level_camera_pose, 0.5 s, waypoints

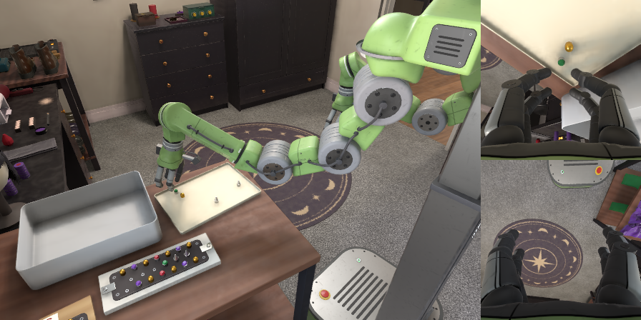R 370 643 1070, 0 100 0, -76 0 -65, 126, tips 18 -74 147, 18 74 147, -18 74 147, -18 -74 147. L -258 652 784, -25 97 6, -23 0 -97, 30, tips 18 23 147, 18 -23 147, -18 -23 146, -18 23 146. Base. Camera 705, -2 59 81, 100 4 0
R593661517500600500424500435126t500500500i500500500m500500500r500500500 L436663446475597506477500403030t500500500i500500500m500500500r500500500 B500500500

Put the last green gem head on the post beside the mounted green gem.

R592661517 L435663446475597506477500403030
